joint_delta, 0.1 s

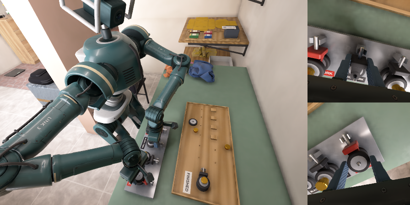R joints 47 96 -77 137 -110 67 -120, 245 -358 68, 0 0 -100, -25 -97 0, 49. L joints 80 -19 -106 83 -98 77 -73, 274 -176 51, -1 1 -100, 4 -100 -1, 33. Torso joints 415. Base. Camera 423 -552 703, -27 68 -68, 95 30 -7

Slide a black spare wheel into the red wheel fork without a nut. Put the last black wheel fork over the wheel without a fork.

R499499499499499499500486 L496499496497498497498488 B500500500
